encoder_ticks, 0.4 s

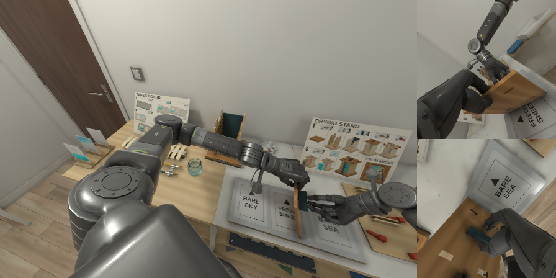R joints 70 28 -81 70 -79 74 -75, 498 -44 139, -33 85 -41, 15 -39 -91, 30, tips 15 25 124, 24 69 125, 6 70 126, -10 40 66, -21 39 59. L joints 66 48 -84 114 39 -22 21, 467 29 208, 39 -34 -86, -36 80 -48, 3, tips 14 -36 124, 23 -53 126, 5 -55 126, -10 -43 56, -22 -42 51. Torso joints 394. Base. Head 46 42. Camera 51 62 674, 52 53 -67, 72 -70 0
2845,2367,1127,2841,1153,2895,1189,30,15,25,124,24,69,125,6,70,126,-10,40,66,-21,39,59,2796,2590,1087,3343,2496,1802,2291,3,14,-36,124,23,-53,126,5,-55,126,-10,-43,56,-22,-42,51,394,0,0,2048,2568,2523

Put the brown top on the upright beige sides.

2835,2348,1119,2848,1142,2878,1215,31,15,23,124,24,70,125,6,70,126,-10,40,65,-21,39,59,2791,2583,1086,3339,2493,1800,2293,0,21,-60,114,20,-40,121,5,-43,120,-10,-43,56,-21,-42,51,394,0,0,2048,2567,2523
